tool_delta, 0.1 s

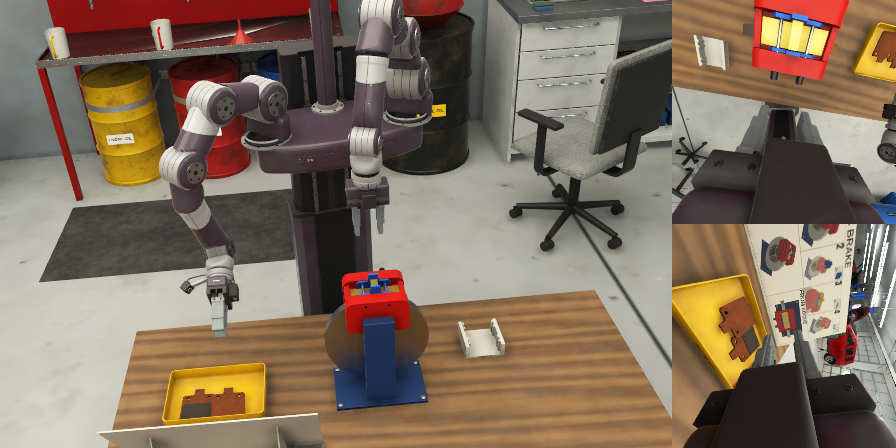R -350 1133 1319, 6 42 -91, 2 -91 -42, 29. L 19 924 1410, -1 100 -1, -100 -1 -6, 43. Base. Camera 1311, -3 54 84, 100 6 0

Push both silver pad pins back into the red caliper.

done
